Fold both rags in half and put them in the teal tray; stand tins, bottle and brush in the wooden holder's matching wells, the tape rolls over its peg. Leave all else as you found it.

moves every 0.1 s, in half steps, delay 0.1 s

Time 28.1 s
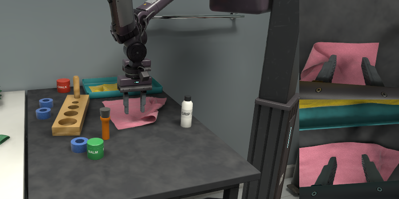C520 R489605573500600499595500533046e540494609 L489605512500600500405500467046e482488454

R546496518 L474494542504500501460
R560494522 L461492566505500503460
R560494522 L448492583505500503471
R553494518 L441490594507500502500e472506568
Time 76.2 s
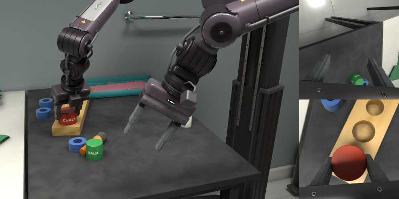C520 R434605497474589537583500556058e481501525 L498580409451587497413451495070e601486407

R504500505
hold
hold
R501496504500500500511
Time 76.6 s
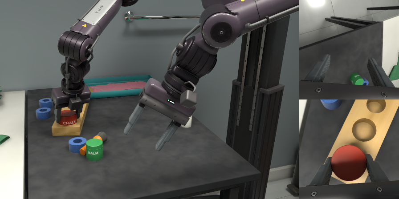C520 R434606497474589537583500556058e481502525 L498580409451587498413451495070e601486407

hold
hold
hold
hold
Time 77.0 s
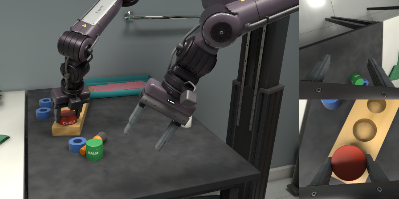C520 R434606497474589537583500556058e482502524 L498580409451587498413451495070e601486407

R504498505
R504494505
R504480505
R505462503500498500500
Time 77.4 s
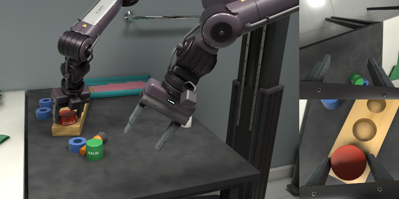C520 R434606497474589537583500556069e482502524 L498580409451587498413451495070e601486407

R513456489494492496500e471460514
R525456473489486493500
R540470451485478486500
R552486430481470481500
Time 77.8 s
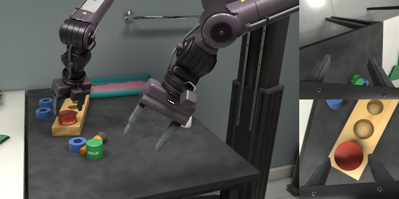C520 R436598494475591532579500561069e474493529 L498580409451587498413451495070e601486407

R559492419478464478500
R563492418477464476500
R562490420480464473500
R562492422483466474500
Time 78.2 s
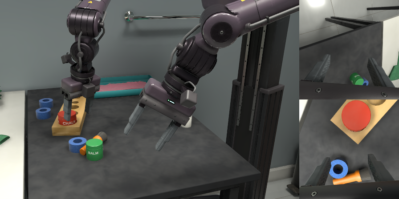C520 R449595477484598512561500579069e473490531 L498580409451587498413451495070e601486407

R558508428487474479500
R551524438491482486500
R538530456496490493500
R525526473
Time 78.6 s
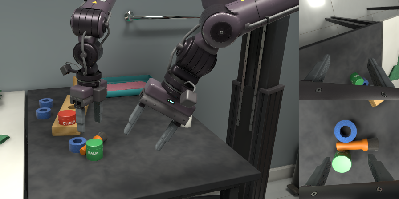C520 R462598459500600501543500590069e480494521 L498580409451587498413451495070e601486407

R511514490
hold
hold
hold
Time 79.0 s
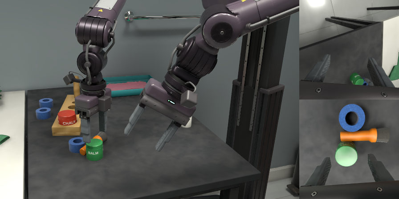C520 R464601456500600500542500591069e483495519 L498580409451587498413451495070e601486407

hold
hold
R501510504
R501520504
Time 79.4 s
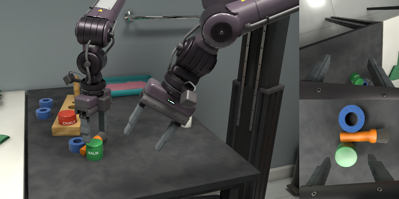C520 R464601456500600500543500591069e483495519 L498580409451587498413451495070e601486407

R501528504499500498500
R501532502
R502530506
R504522505
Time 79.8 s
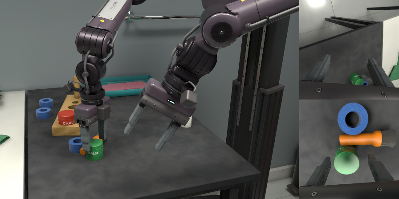C520 R464609456501600500542499591069e490501515 L498580409451587498413451495070e601486407

R502510506
hold
hold
R504496507498500501473
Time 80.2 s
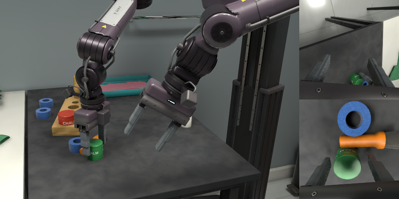C520 R463611456501600500542500591069e492503513 L498580409451587498413451495070e601486407

hold
hold
hold
hold
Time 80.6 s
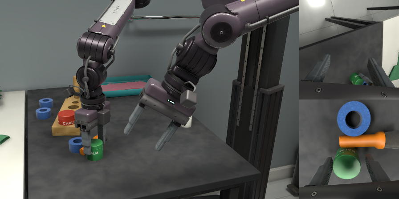C520 R463611455500600499543500591047e491502514 L498580409451587498413451495070e601486407

hold
R503494508
R503480508500500500493
R501460508500502500504
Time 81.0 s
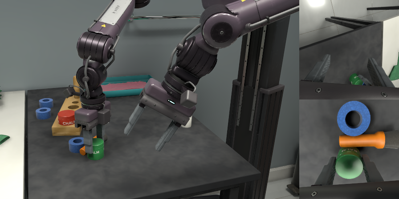C520 R464609456500600500542500591047e489501515 L498580409451587498413451495070e601486407

R498436513
R494424525500502500500e447448537
R481434549500504500500e444452553
R467454572500508500500e446468565
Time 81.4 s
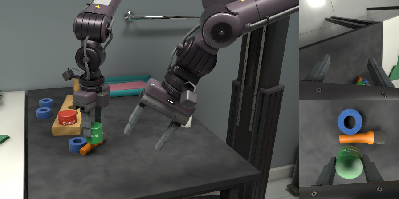C520 R462597459500600499544501590047e480494522 L498580409451587498413451495070e601486407

R460472587499512498500
R454480594499512498500
R452484596502512499500
R454486596502512499500
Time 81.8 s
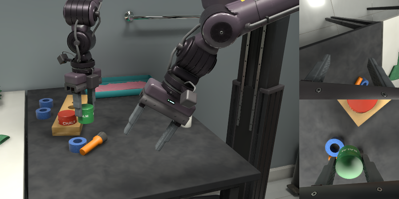C520 R451591480500600500552500585047e466487545 L498580409451587498413451495070e601486407

R454486596500512500500
R454484596500510500500
R454484596500510500500e491482566
R455486593500512500500e496480565
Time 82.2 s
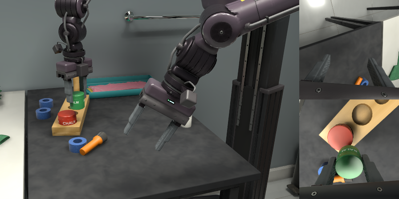C520 R442588498500600500559500581047e463485559 L498580409451587498413451495070e601486407

R462500580500510500500
R471516563500508500500
R482534540
R494546519500502500500
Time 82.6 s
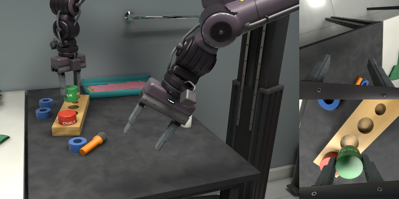C520 R433591515500600499564500577047e463484572 L498579410451587497413451495070e600486407

R500548506
R503538501
R504518499
hold
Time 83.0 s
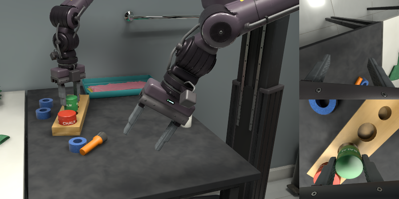C520 R433600515501600500564500576047e463488570 L498580409451587497413451495070e600486407

hold
hold
hold
R502498499
R501498497
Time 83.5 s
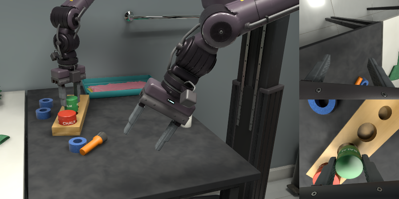C520 R433600515500600500564500576047e464488569 L498580409451587497413451495070e601486407

hold
hold
hold
R503506501
R501516502
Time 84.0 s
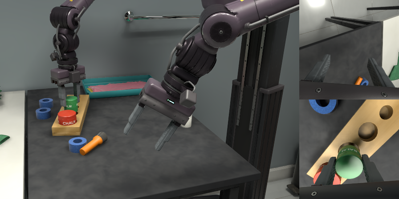C520 R433600515500600500564500576047e464488569 L498580409451587497413451495070e601486407

R503522501
R503522501
R503520501
R503518501
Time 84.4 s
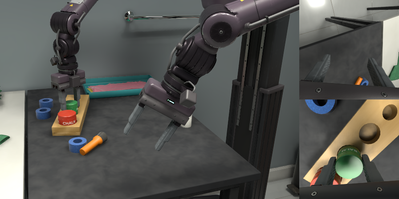C520 R433605515501600500564500577047e464491567 L498580409451587497413451495070e601486407

R503510501
R501502502
hold
hold
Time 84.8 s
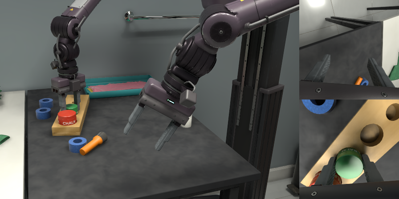C520 R432608515500600500564500576047e465492566 L498580409451587497413451495070e601486407

R503498501500500500511
hold
hold
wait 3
R503494501
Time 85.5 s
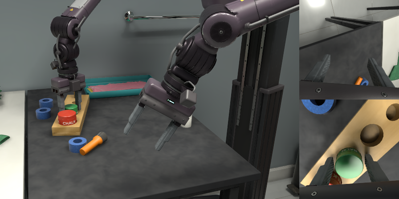C520 R433608515501600500564500576058e465492566 L498580409451587497413451495070e601486407

R503478501
R504460499500502500500
R508444493497510499500
R520438483494518494500
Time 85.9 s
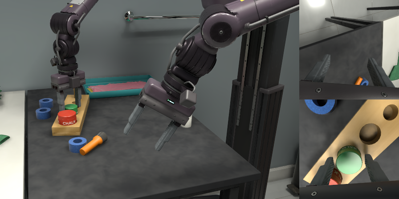C520 R433603515500600499565500576058e464490568 L498580409451587497413451495070e601486407

R532452468488530489500e498484513
R542470456482542485500
R545478445478550484500
R548480442476554485500
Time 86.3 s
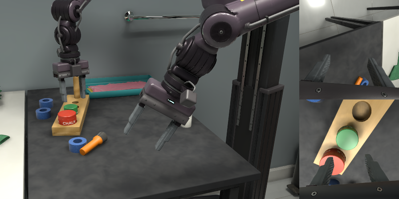C520 R439593508507599490580501560058e464487573 L498580409451587497413451495070e601486407

R550480441473556488500
R548478442472556491500
R543476441470554493500
R543476441472554497500
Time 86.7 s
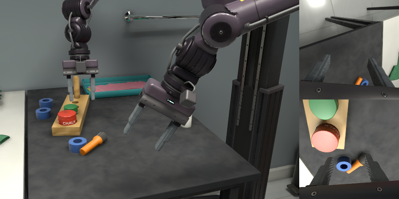C520 R450588493506593465599500516058e466491584 L498580409451587497413451495070e601486407

R542476442471556501500e510514522
R540478442470556504500
R536488445472552505500
R535502452475546506500
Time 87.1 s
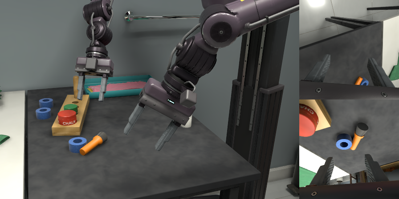C520 R458584480486583447597500475058e469496587 L498580409451587497413451495070e600486407

R526528464482536508500
R516554480489524506500
R509568490493512504500
R504568499e509532472
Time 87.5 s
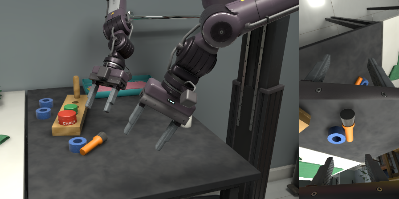C520 R463590473470576443588500453058e471504583 L498580409451587497413451495070e600486407

R501558502
R501544502
R503524501
R503506501
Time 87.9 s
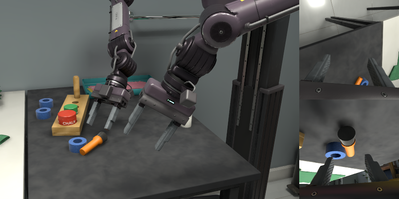C520 R463603473468575442587500452058e473510579 L498580409451587497413451495070e600486407

hold
hold
hold
hold
R499500503
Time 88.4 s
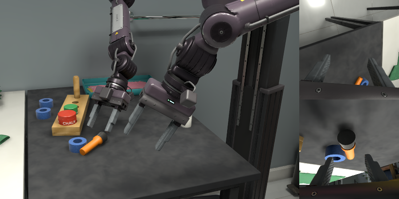C520 R463604473468575442588500452058e473510579 L498580409451587497413451495070e600486407

hold
hold
hold
R503510501
R503522501
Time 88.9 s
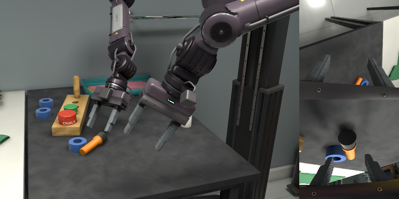C520 R463604473468575442588500452058e473510579 L498580409451587497413451495070e600486407

R503532501
R501536502
R503534501
R501526502500500500471
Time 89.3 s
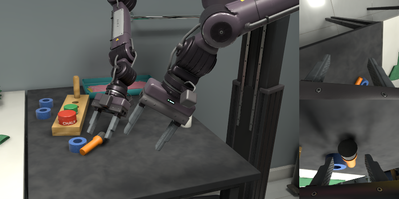C520 R463611473468575442588500452058e475514576 L498580409451587497413451495070e600486407

R503514501
hold
hold
R501498502
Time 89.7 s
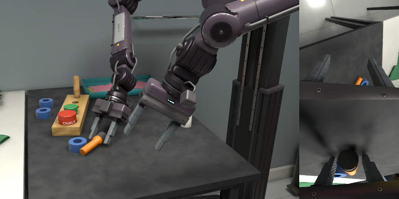C520 R463615473468575442588500452034e476516575 L498580409451587497413451495070e600486407

hold
R501496502
R501480502500500500496e492488501
R501462502e485478507
R499448509504494499500
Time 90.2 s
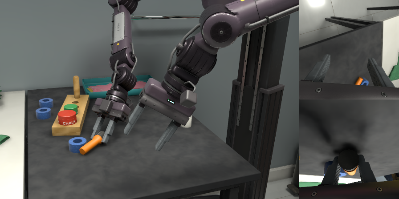C520 R463612473468575442588500452032e474513576 L498580409451587497413451495070e600486407

R497444516507488496500
R492458526515478493500
R490476539522470490500
R487482549528464490500
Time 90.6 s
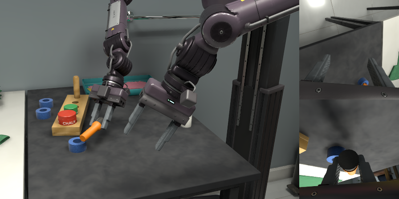C520 R462603478478581446593500463032e470504581 L498579409451587497413451495070e601486407

R486484553531460492500
R485486556533460493500
R483484556534460495500
R481482557533460497500e483466470
